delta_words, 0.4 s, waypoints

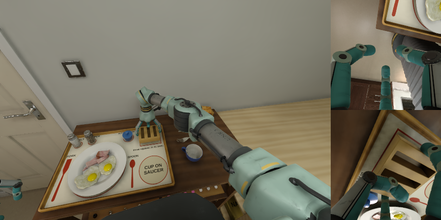R -101 594 533, 0 100 0, 18 0 -98, 102, tips 0 26 97, 62 36 146, -69 37 145. L -478 463 105, 0 100 1, 60 0 80, 44, tips 0 30 147, 26 -15 147, -26 -15 147. Base. Head -15 40. Camera 651, 0 65 76, 100 0 0

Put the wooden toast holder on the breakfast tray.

R right 1 down 5 near 1 cw 1 close 15t500500500i490498502m508499502 L left 1t500500500i500500500m500500500 B500500500 E500500
